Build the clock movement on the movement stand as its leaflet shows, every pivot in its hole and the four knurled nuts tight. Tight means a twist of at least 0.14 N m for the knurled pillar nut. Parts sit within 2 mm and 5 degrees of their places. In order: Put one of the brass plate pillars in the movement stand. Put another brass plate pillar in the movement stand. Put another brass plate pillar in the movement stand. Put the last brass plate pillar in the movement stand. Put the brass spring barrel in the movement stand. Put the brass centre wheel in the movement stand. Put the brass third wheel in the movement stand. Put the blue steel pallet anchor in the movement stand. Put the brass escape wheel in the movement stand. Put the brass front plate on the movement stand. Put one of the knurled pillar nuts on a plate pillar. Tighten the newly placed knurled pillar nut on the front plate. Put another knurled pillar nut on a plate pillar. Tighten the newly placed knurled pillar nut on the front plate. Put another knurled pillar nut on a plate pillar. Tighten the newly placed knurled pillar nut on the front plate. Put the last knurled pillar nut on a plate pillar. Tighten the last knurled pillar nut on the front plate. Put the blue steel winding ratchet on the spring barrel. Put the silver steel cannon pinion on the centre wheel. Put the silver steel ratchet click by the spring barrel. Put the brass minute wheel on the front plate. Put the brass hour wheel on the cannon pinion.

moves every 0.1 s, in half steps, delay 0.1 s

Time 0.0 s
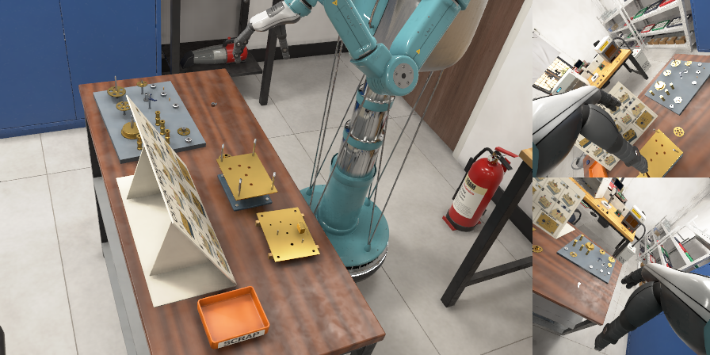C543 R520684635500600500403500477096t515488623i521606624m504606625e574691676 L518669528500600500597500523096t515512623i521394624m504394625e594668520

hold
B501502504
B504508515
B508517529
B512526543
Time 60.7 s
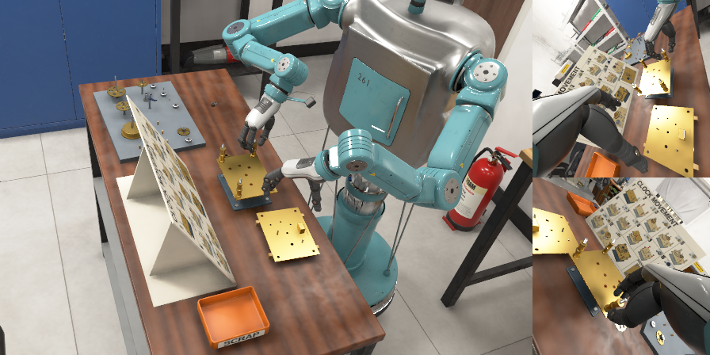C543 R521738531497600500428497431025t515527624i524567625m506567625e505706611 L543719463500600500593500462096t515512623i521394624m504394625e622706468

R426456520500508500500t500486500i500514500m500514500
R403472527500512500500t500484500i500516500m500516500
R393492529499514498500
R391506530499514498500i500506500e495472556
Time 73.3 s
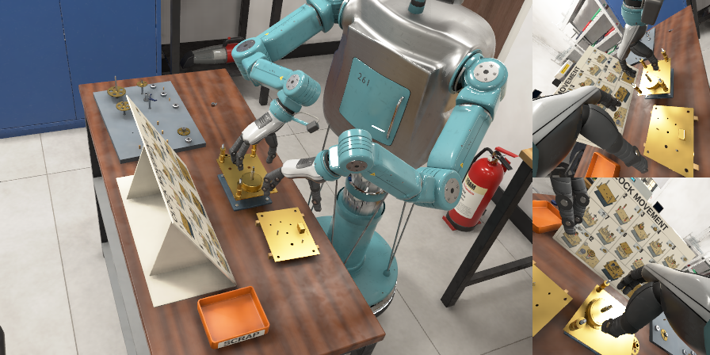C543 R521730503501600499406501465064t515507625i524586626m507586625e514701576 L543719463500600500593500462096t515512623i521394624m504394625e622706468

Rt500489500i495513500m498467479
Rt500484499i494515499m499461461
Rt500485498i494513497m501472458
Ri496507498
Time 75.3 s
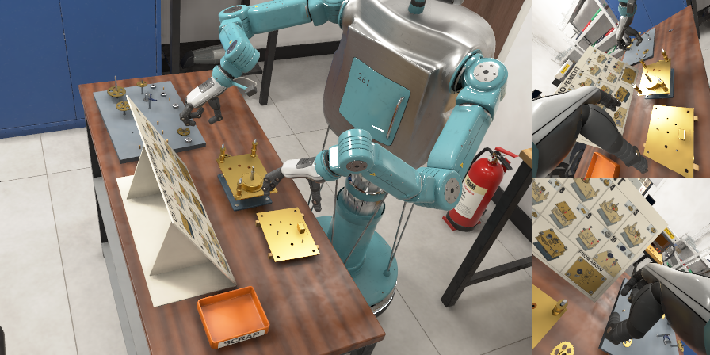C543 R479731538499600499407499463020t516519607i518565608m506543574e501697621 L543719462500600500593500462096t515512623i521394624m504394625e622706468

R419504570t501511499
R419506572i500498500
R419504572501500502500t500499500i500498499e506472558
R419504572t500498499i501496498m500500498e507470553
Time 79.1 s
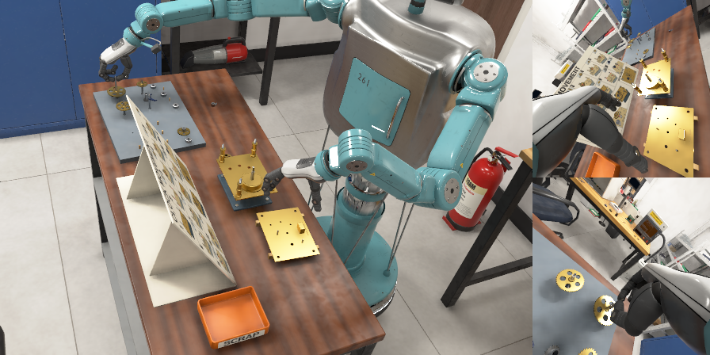C543 R413745595496600498408495460000t518536607i519553609m506543574e502691637 L543719463500600500593500462096t515512623i521394624m504394625e622706468

hold
Rt501504498i501496498m500500497
Rm500500497
Rm500500497
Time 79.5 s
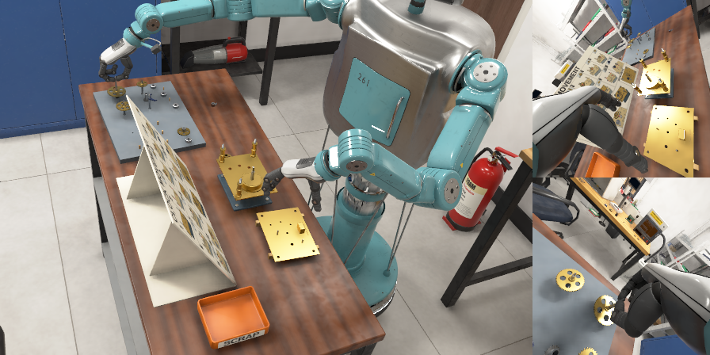C543 R413746595496600498408495460000t518537606i519552607m506543570e502691637 L543719463500600500593500462096t515512623i521394624m504394625e622706468

Rt500504499m500500497
Rm500500497
R500496500m500500497
R501490502m500500497
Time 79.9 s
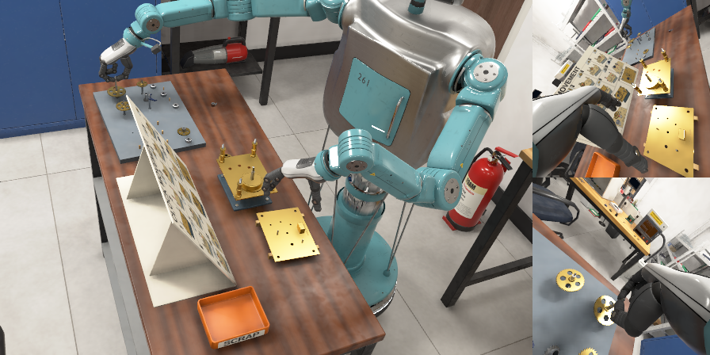C543 R413746595496600498408495460000t518537606i519553608m506544566e502691637 L543719463500600500593500462096t515512623i521394624m504394625e622706468

R501486502
R500484500m500501498
R500486500
R500492500
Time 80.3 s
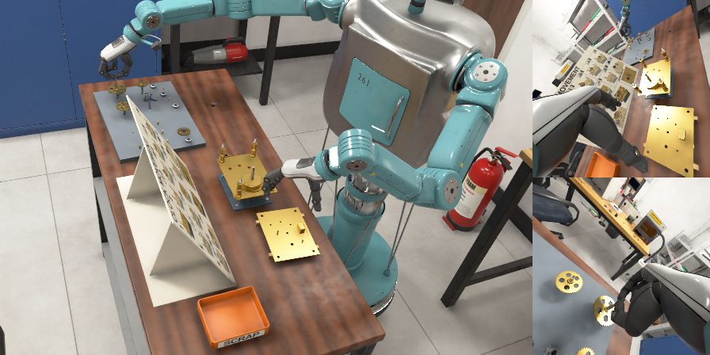C543 R413743595496600498408495460000t518537606i519553608m506544564e502690638 L543719463500600500593500462096t515512623i521394624m504394625e622706468

hold
hold
R507486495e499488509
R514472488
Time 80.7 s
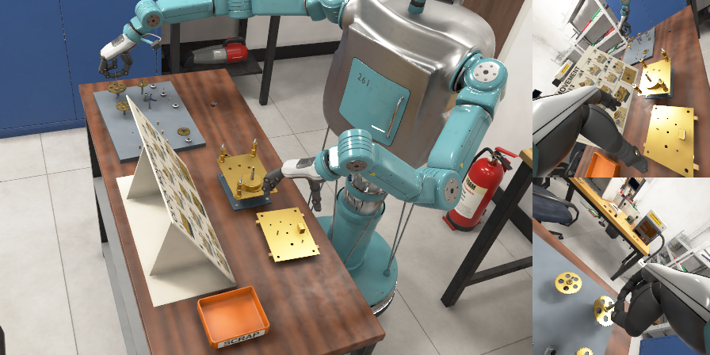C543 R414742595496600498408495460000t518537606i519553608m506545563e502689638 L543719462500600500593500462096t515512623i521394624m504394625e622706468

R538462467501498502500
R563464448501496502500
R578470438500494500500
R582476432499494498500
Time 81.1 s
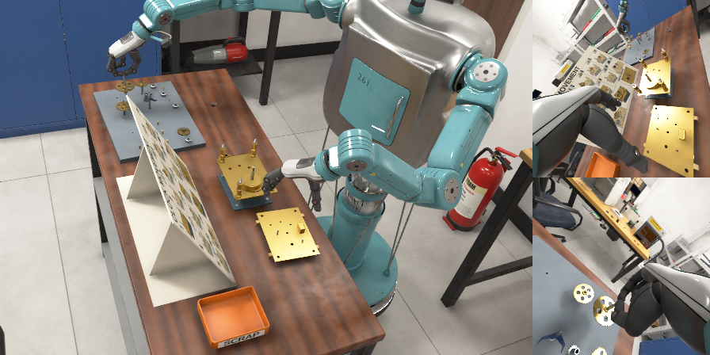C543 R425734586494600498410494458000t517537606i519553608m506545563e504686645 L543719463500600500593500462096t515512623i521394624m504394625e622706468

R583480429500494500500
R583480429498492501500
R584478431498492501500
R584478431499494498500
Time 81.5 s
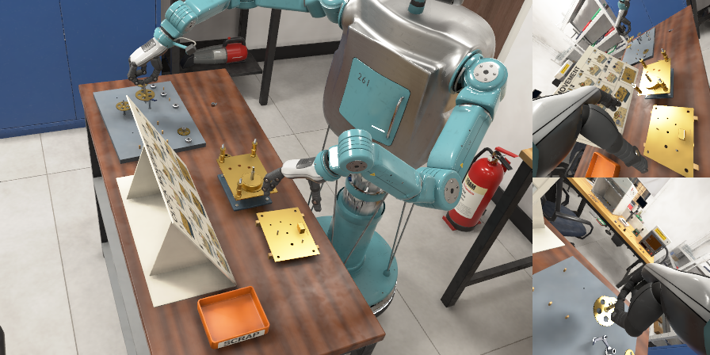C543 R443730571493600497412493453000t517537606i519553608m506545563e505685647 L543719463500600500593500462096t515512623i521394624m504394625e622706468

R583480429499494498500e492504480
R583480429500494500500e489506472
R583478429500494500500e487512464
R583478429500492500500e486516456
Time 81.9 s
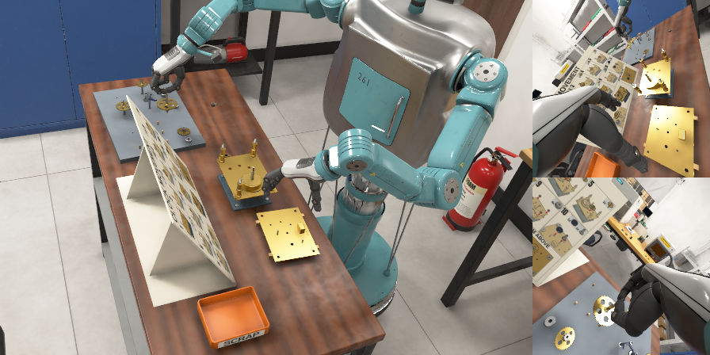C543 R461725556493600497414493450000t517537606i519553608m506545563e503687641 L543719463500600500593500462096t515512623i521394624m504394625e622706468

R583480429500492500500
R584480431500494500500
R584480431500494500500
R583478429500494500500
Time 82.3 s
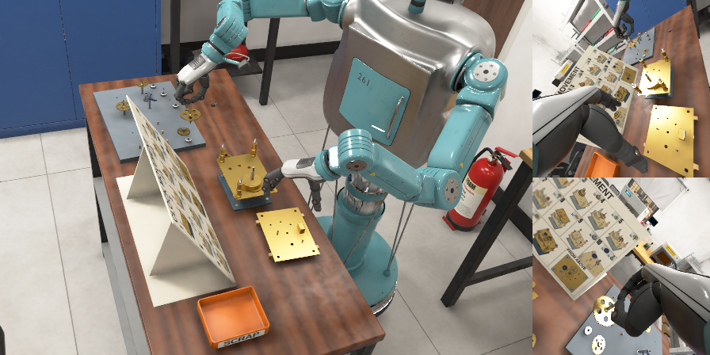C543 R481720540493600496417492445000t517537606i519553608m506545563e500691629 L543719463500600500593500462096t515512623i521394624m504394625e622706468

R583480429500494500500
R583480429500494500500e496508411
R583480429500492500500e500502409
R584482431501492502500e507502406
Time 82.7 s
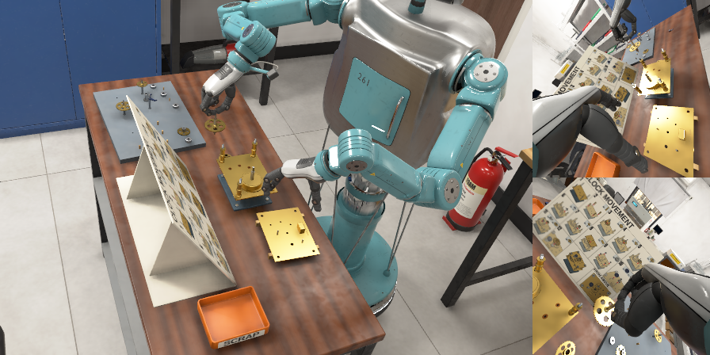C543 R497717527493600496419492442000t517537606i519553608m506545563e500693610 L543719463500600500593500462096t515512623i521394624m504394625e622706468

R579492435499492503500e514506412
R571502441498494501500e518508423
R555514454500496500500
R540522466
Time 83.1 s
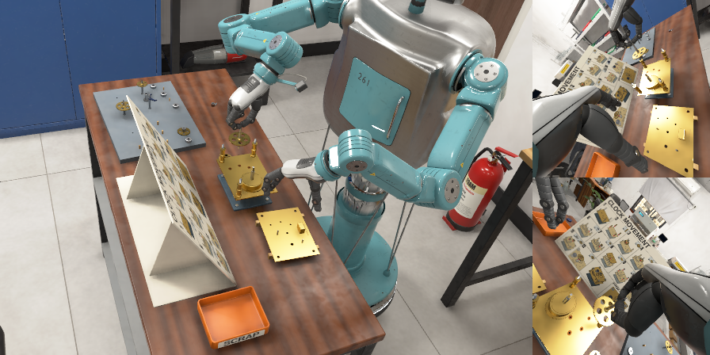C543 R512717514492600495422490438000t517537606i519553608m506545563e503695594 L543719462500600500593500462096t515512623i521394624m504394625e622706468

R526534479
R516542487
R508546494
R504548498
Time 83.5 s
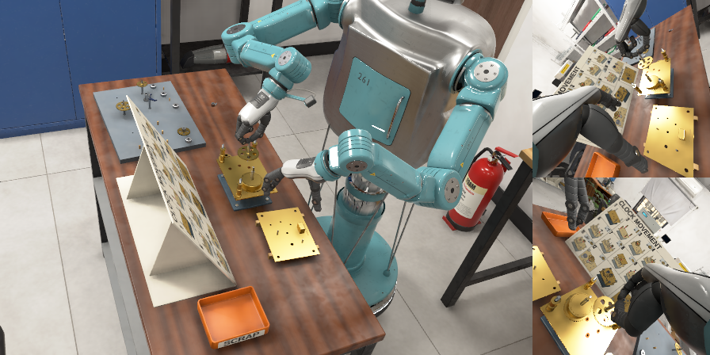C543 R516725511492600495422491438000t517537606i519553608m506545563e506700591 L543719463500600500593500462096t515512623i521394624m504394625e622706468

R500544500
R500534500
R500520500
hold
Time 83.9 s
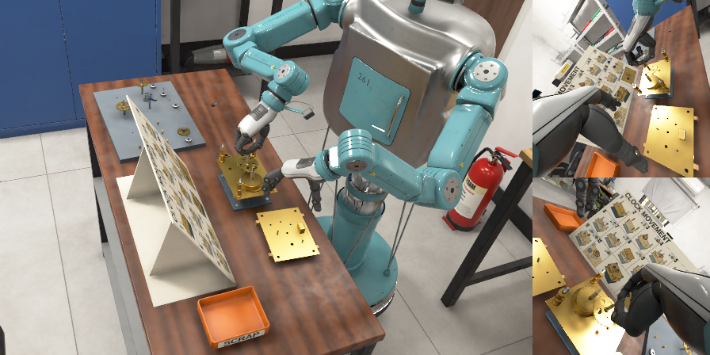C543 R516732511492600495422491438000t517537606i519553608m506545563e507703593 L543719463500600500593500462096t515512623i521394624m504394625e622706468

hold
hold
R500500500
R500502500
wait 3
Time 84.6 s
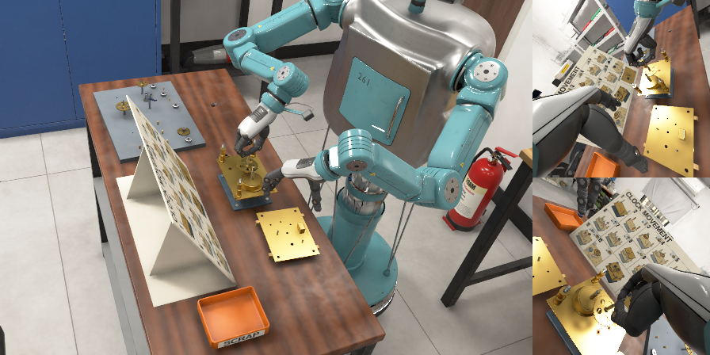C543 R516733511492600495422490438000t517537606i519553608m506545563e507703593 L543719463500600500593500462096t515512623i521394624m504394625e622706468

R500504500
R500508500
R498510501
R500508500
R502508499501500502500
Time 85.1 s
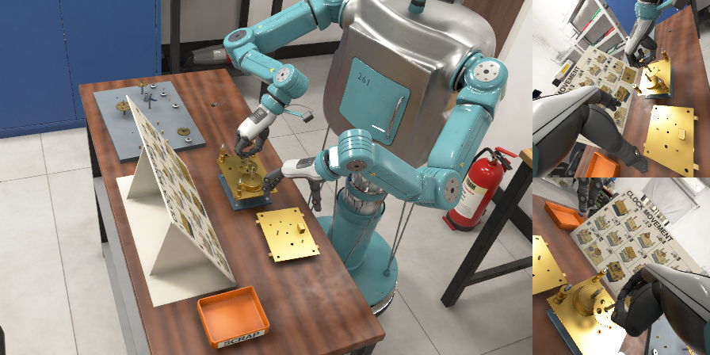C543 R516734511492600495422491438000t517537606i519553608m506545563e507704594 L543719463500600500593500462096t515512623i521394624m504394625e622706468

R502506499
R500504500501500502500
hold
hold
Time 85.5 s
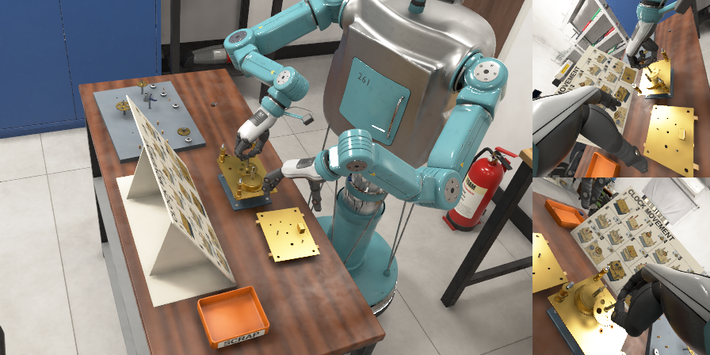C543 R516736511490599496422490438000t517537606i519553608m506545563e508705593 L543719463500600500593500462096t515512623i521394624m504394625e622706468

Rt501503499
Rt500501500i500499500
Rt500499500i500501500
Rt500498500
Rt500498500i500502500
Rt500497500i500503500
Rt500495501i499507500m500500502
Ri499508500m500499505
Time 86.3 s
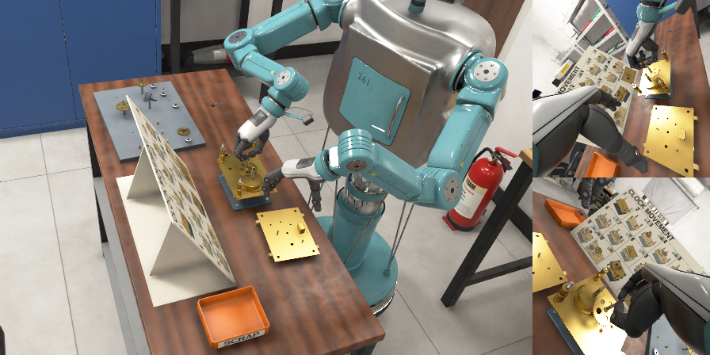C543 R516736511490599496422490438005t517532607i519559608m506544565e508705593 L543719463500600500593500462096t515512623i521394624m504394625e622706468

Rt500498500m500500506
Rm500500506
Rm500500506
hold
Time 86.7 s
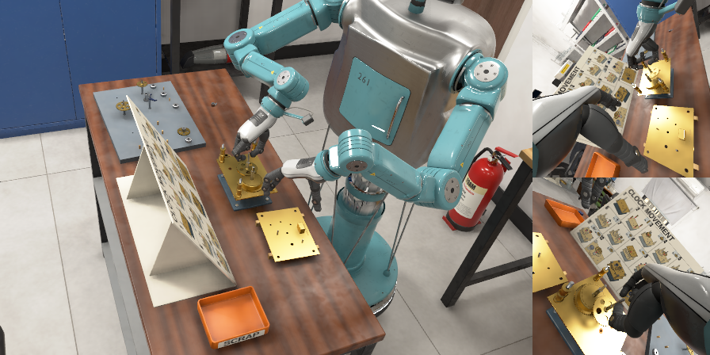C543 R516736511490599496422490438007t517531606i518563608m506544572e508705593 L543719463500600500593500462096t515512623i521394624m504394625e622706468

hold
R493486505e491488504
R482474514e485480515
R453478532e478480546
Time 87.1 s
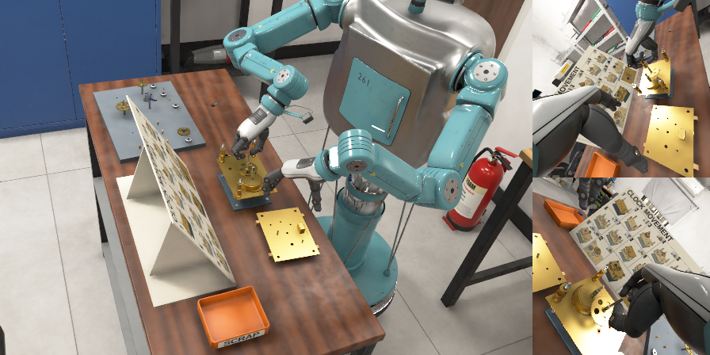C543 R514733512490599496422490438007t517531606i518563608m506544574e506703594 L543719462500600500593500462096t515512623i521394624m504394625e622706468

R426488552e475480575
R410502565501500497500
R406508567
R405512565
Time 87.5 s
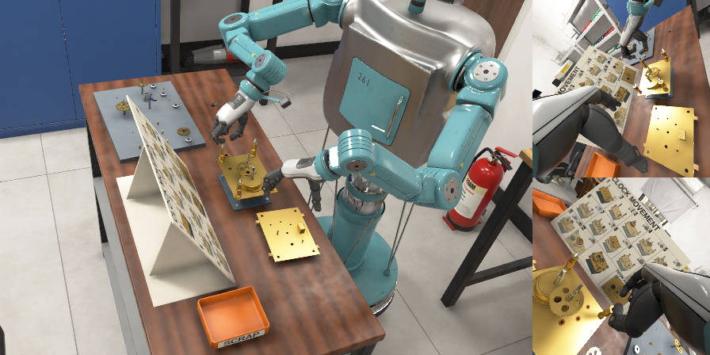C543 R497732524491600496422491438007t517531606i518563608m506544574e501699612 L543719463500600500593500462096t515512623i521394624m504394625e622706468

R408512566499500498500
R406512567
R406512567499500498500e501470571
R406512567
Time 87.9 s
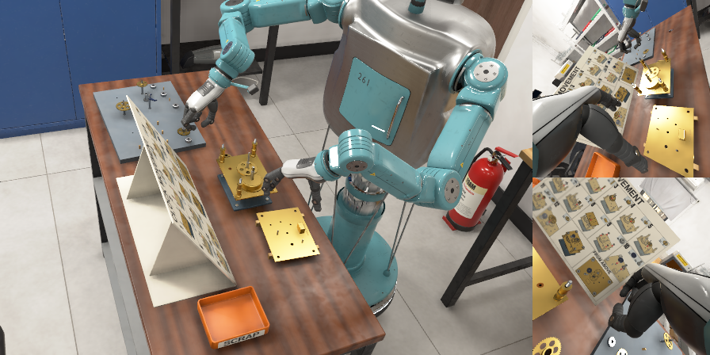C543 R477735538493600496422492438007t517531606i518563608m506544574e501694629 L543719463500600500593500462096t515512623i521394624m504394625e622706468

R405512565
R406512567501500497500
R406512567
R406512567
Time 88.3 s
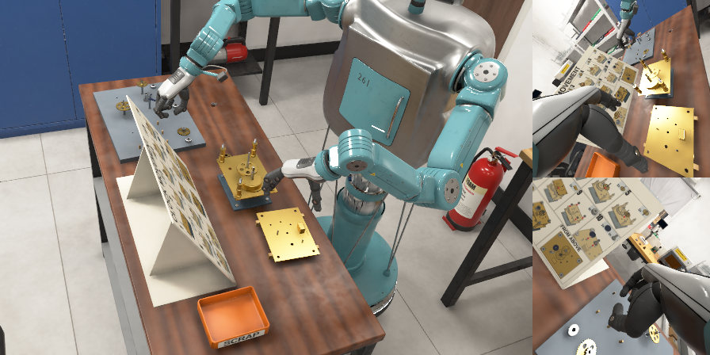C543 R454738554495600496422494438007t517531606i518563608m506544574e502690638 L543719463500600500593500462096t515512623i521394624m504394625e622706468

R406512567500500500500
R406512567
R405512565500500500500
R409512563
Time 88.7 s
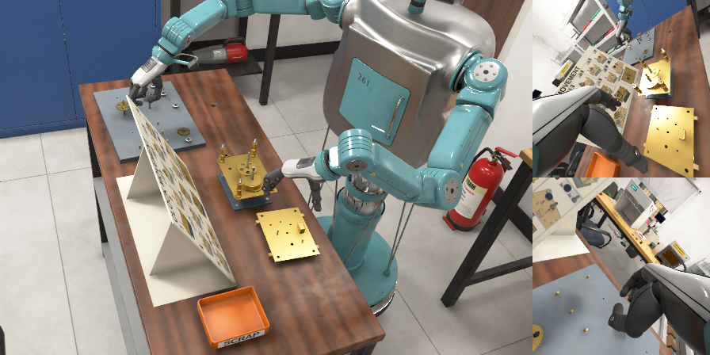C543 R434741568495600496422494438007t517531606i518563608m506544574e503688640 L543719463500600500593500462096t515512623i521394624m504394625e622706468

R416514558502500499500
R439518542
R465522525
R484514513
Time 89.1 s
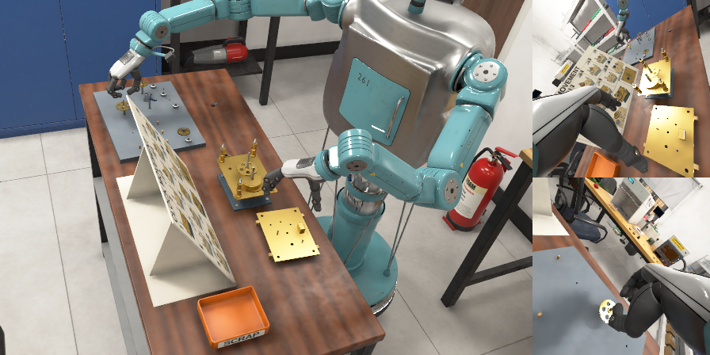C543 R423744575496600497422495438007t517531606i518563608m506544574e501690635 L543719462500600500593500462096t515512623i521394624m504394625e622706468

hold
hold
hold
R502512499e500496500
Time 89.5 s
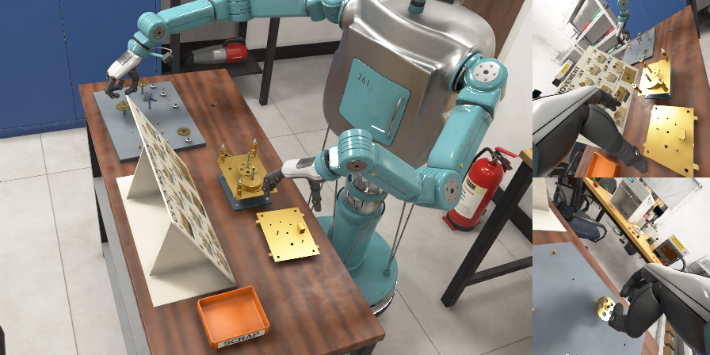C543 R423745576496600497422495438007t517531606i518563608m506544574e501690634 L543719462500600500593500462096t515512623i521394624m504394625e622706468

R502522499
R500526500
R502528499
R500516500
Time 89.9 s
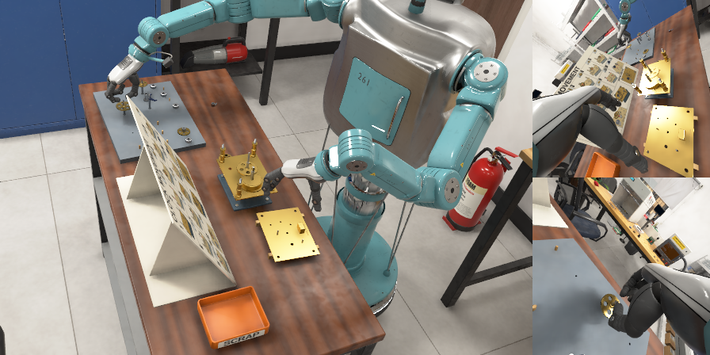C543 R423750576496600497422495438007t517531606i518563608m506544574e501691633 L543719462500600500593500462096t515512623i521394624m504394625e622706468

R500506500
hold
Rt500503500i500497500
Rt500505500i500495500
Ri500495500
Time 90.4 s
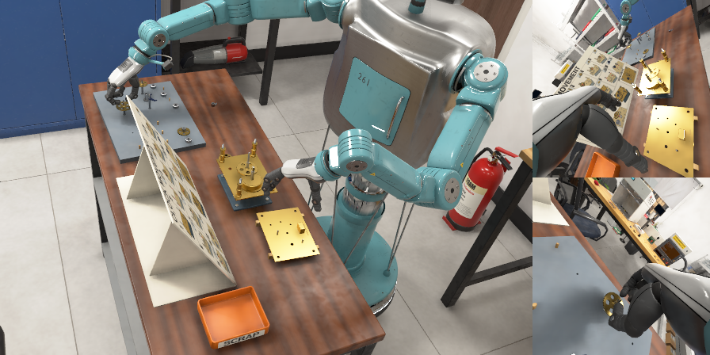C543 R423750576496600497422495438002t517534606i518560608m506544574e501691633 L543719463500600500593500462096t515512623i521394624m504394625e622706468

Ri500494500
Ri500494500
Rt500501500i501494500
Rt500502500i501495499
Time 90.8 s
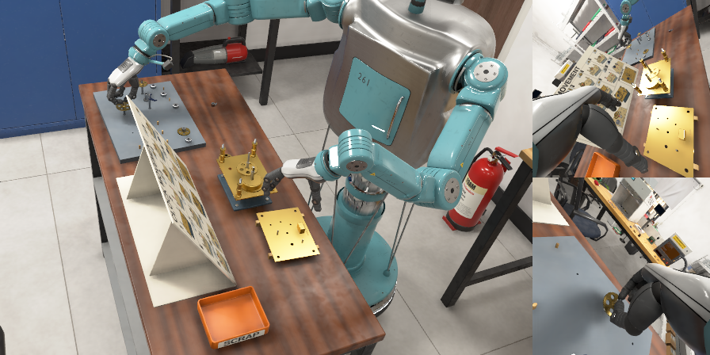C543 R423750576496600497422495438000t517536607i519553609m507544574e501691633 L543719463500600500593500462096t515512623i521394624m504394625e622706468

Rt500503500
Rt500500499
Rt501502497i501496497m500500498
Rt501503497m500500497
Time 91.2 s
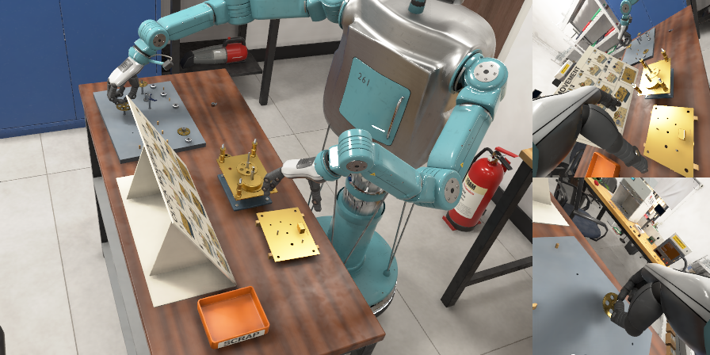C543 R423750576496600497422495438000t518536606i520552608m507544573e501691633 L543719463500600500593500462096t515512623i521394624m504394625e622706468

Rt501505498i501495498m500500497
Rm500500497
Rm500500497
Rm500500497
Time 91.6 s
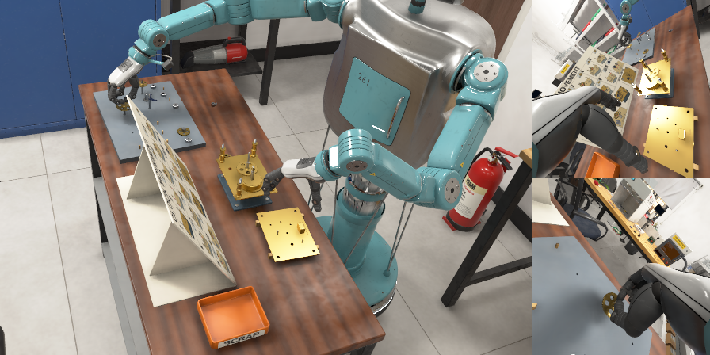C543 R423750576496600497422495438000t518536607i520552609m507544569e501691633 L543719463500600500593500462096t515512623i521394624m504394625e622706468

Ri500496497m500500497
hold
R500502500m500500497
hold
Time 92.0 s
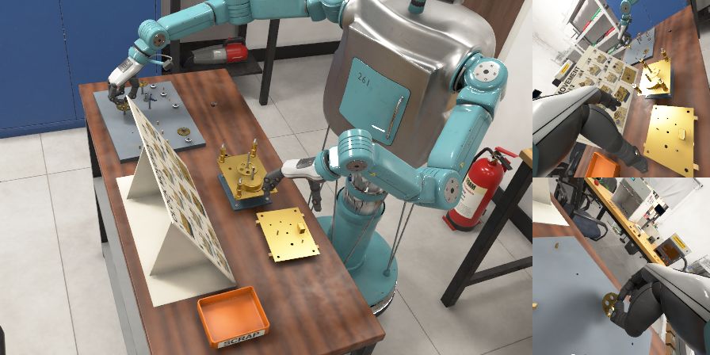C543 R423750576496600497422495438000t518536606i519552608m507544566e501691633 L543719463500600500593500462096t515512623i521394624m504394625e622706468

R500502500
Rm500501498
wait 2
R500496500
R500490500
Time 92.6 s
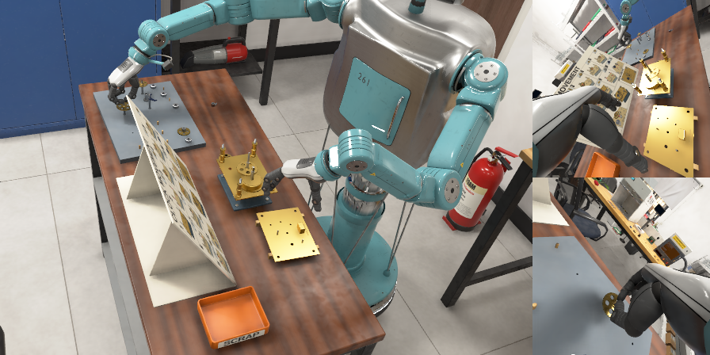C543 R423750576496600497422495438000t518536606i519552608m507545563e501691633 L543719463500600500593500462096t515512623i521394624m504394625e622706468

R498484501
R500484500
R500488500
hold
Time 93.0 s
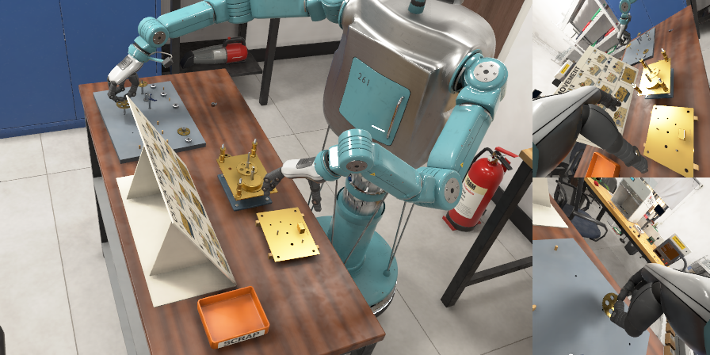C543 R423747576496600497422495438000t518536606i519552608m507545563e501690634 L543719463500600500593500462096t515512623i521394624m504394625e622706468

hold
hold
hold
R510492494
R526486485
